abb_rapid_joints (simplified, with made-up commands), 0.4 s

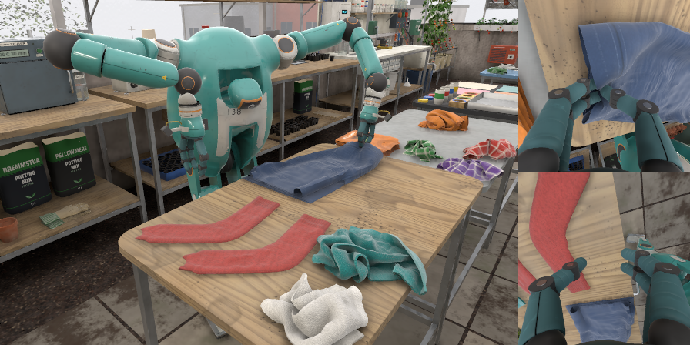R joints 82 87 -82 137 84 -73 -114, 322 -270 924, 6 -1 -100, -100 -6 -6, 49, tips 0 -34 146, 12 33 147, -12 33 147. L joints 46 106 -71 117 -69 44 -62, 312 412 856, 8 -30 -95, 27 -91 31, 0, tips 0 4 141, 12 -8 145, -12 -8 145. Torso joints 482. Base. Camera 1221 -637 1317, -77 50 -39, 54 84 -1
T_ROB_R: MoveAbsJ [82.1,87.1,-81.5,137.3,84.2,-73.0,-113.9], v10, fine, tool0;
T_ROB_R: g_MoveTo 49.2;
T_ROB_R: Set_thumb [0.0,-33.7,145.7];
T_ROB_R: Set_index [11.5,32.7,146.8];
T_ROB_R: Set_middle [-11.5,32.6,146.8];
T_ROB_L: MoveAbsJ [46.3,106.3,-70.7,116.6,-68.7,43.9,-62.5], v10, fine, tool0;
T_ROB_L: g_MoveTo 0.0;
T_ROB_L: Set_thumb [0.0,3.7,140.9];
T_ROB_L: Set_index [11.5,-7.7,144.5];
T_ROB_L: Set_middle [-11.5,-8.3,145.0];
Set_torso [481.9];
Set_base [0.0,0.0,0.0];

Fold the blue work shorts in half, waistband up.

T_ROB_R: g_MoveTo 49.5;
T_ROB_R: Set_thumb [0.0,-33.8,145.7];
T_ROB_R: Set_index [11.5,32.4,146.8];
T_ROB_L: MoveAbsJ [49.0,108.2,-67.9,119.6,-70.6,48.7,-57.0], v80, fine, tool0;
T_ROB_L: Set_thumb [0.0,-9.7,133.0];
T_ROB_L: Set_index [11.5,6.0,138.2];
T_ROB_L: Set_middle [-11.5,6.2,138.3];
Set_base [-0.2,0.1,0.0];
